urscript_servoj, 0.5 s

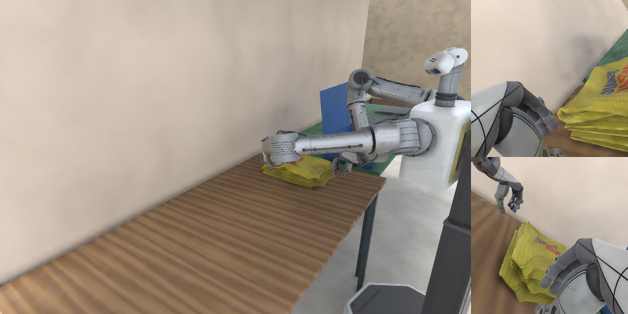R joints 115 2 -116 125 -129 94 -18, 441 13 102, 37 -4 -93, 92 -8 37, 22, tips 15 32 134, 25 69 135, 7 70 135, -12 70 132. L joints 65 62 -78 91 -154 12 -115, 741 195 99, 42 -27 -87, -76 43 -50, 26, tips 15 -30 134, 25 -72 135, 6 -72 135, -12 -72 132. Torso joints 716. Base. Camera -309 1283 741, 72 -59 -36, -64 -77 -2
servoj([2.0122, 0.0376, -2.0208, 2.1739, -2.2493, 1.6379, -0.3137]) # right
rq_move(201) # right
set_thumb([0.015, 0.032, 0.134]) # right
set_index([0.025, 0.069, 0.135]) # right
set_middle([0.007, 0.070, 0.135]) # right
set_ring([-0.012, 0.070, 0.132]) # right
servoj([1.1418, 1.0887, -1.3628, 1.5832, -2.6960, 0.2060, -2.0008]) # left
rq_move(191) # left
set_thumb([0.015, -0.030, 0.134]) # left
set_index([0.025, -0.072, 0.135]) # left
set_middle([0.006, -0.072, 0.135]) # left
set_ring([-0.012, -0.072, 0.132]) # left
set_torso([0.716])
set_base([0.000, 0.000, 0.0000])

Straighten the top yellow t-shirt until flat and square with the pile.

servoj([2.0099, 0.0361, -2.0228, 2.1727, -2.2506, 1.6386, -0.3125]) # right
rq_move(202) # right
servoj([0.8262, 0.9564, -1.0249, 1.3769, -2.8837, -0.0796, -2.1467]) # left
set_thumb([0.015, -0.029, 0.134]) # left
set_ring([-0.011, -0.072, 0.132]) # left
set_base([0.000, 0.000, 0.0001])
